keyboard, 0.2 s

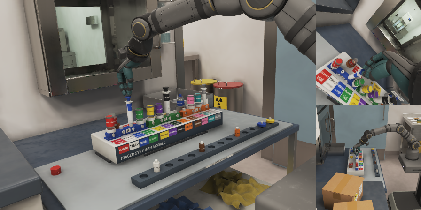R -105 164 839, 0 100 0, -61 0 79, 3, tips 13 31 104, 20 47 105, 5 47 105. Base. Camera 1145, -2 25 97, 100 7 0

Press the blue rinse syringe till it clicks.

> x1 thumb 0 -3 2 index 1 1 1 middle 0 3 2
